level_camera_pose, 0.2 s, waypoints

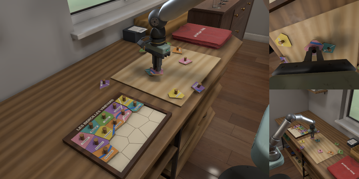R 82 475 805, 1 100 1, -65 0 76, 14. Camera 555, -3 60 80, 100 4 0
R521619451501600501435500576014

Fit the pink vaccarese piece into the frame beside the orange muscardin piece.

R515619438500600500435500576000
